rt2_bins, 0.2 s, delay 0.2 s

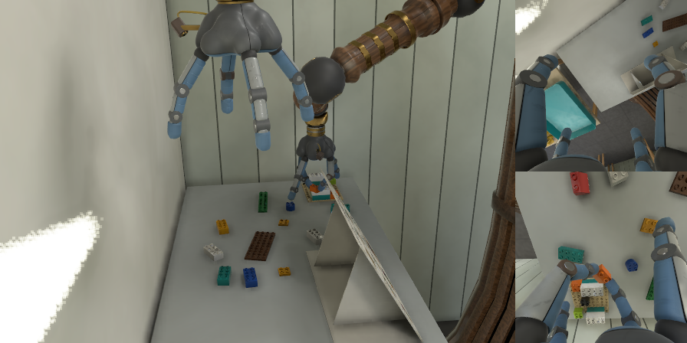R 360 -536 97, 0 0 -100, 48 -87 0, 25, tips 0 -19 178, 127 0 172, 0 26 178, -116 0 177. L 773 152 551, 0 0 -100, 0 -100 0, 195, tips 0 110 179, 110 0 179, 0 -110 179, -110 0 179. Camera 964 912 769, -25 -90 -37, -96 28 -5

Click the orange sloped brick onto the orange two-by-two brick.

0 103 111 125 128 128 87 241 128 128 128 128 128 128 128 128 128 128 128 128 128 128 128 128 128 128 0 128 128 128 128 128 128 128 128 128 128 128 128
